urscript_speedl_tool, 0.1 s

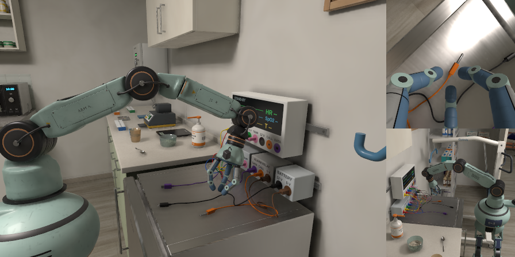R 87 387 729, -34 90 -26, -62 0 78, 26, tips 0 -21 147, 18 11 147, -18 11 146. Base. Camera 483, 0 24 97, 100 0 0

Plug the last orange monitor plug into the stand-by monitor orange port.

speedl(in_tool([-0.015, 0.003, 0.092, -0.17, 0.53, -1.01]), a=5)
rq_move(207)
set_thumb([0.000, 0.000, 0.000])
set_index([0.000, 0.000, 0.000])
set_middle([0.000, 0.000, 0.000])
set_base([0.000, 0.000, 0.00])
